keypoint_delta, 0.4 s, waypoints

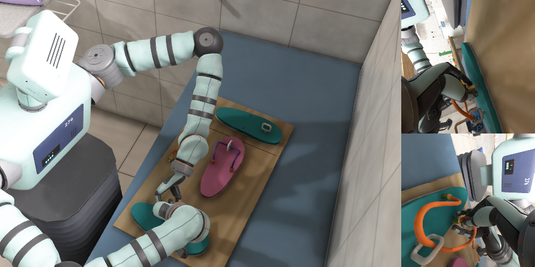R -56 1010 540, 22 85 49, -91 0 41, 0, tips 10 37 105, 14 43 106, 5 37 58. L -54 1030 543, 22 62 -76, 96 0 27, 7, tips 13 -26 105, 13 -54 105, 5 -36 62. Base. Camera 1874, 2 78 63, 100 -3 0

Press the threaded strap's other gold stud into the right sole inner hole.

R500500500t503512497i501490497m500500501 L500500500494500498506500502t501493499i501507500m500500500
